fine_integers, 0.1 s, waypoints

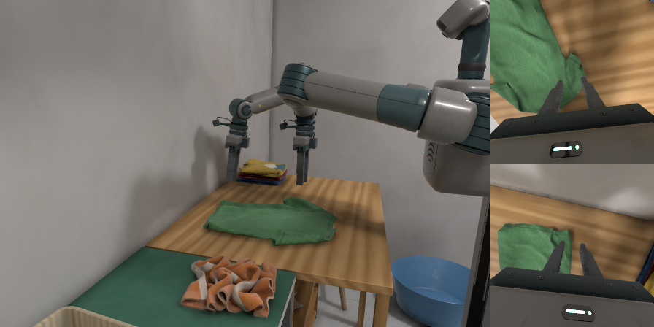R 772 -107 868, 12 6 -99, 6 -100 -5, 38. L 513 -153 869, -1 6 -100, -11 -99 -6, 47. Base. Camera 333 1152 1254, 28 -93 -24, -96 -30 1
77235,-10717,86768,-30815,-881,-1946,3847,51273,-15255,86927,-30787,1633,160,4657,0,0,0

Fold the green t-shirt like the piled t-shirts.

77503,-10107,85125,-30757,-2437,-1747,3847,51408,-17234,85181,-30781,254,9,4657,24,57,-2
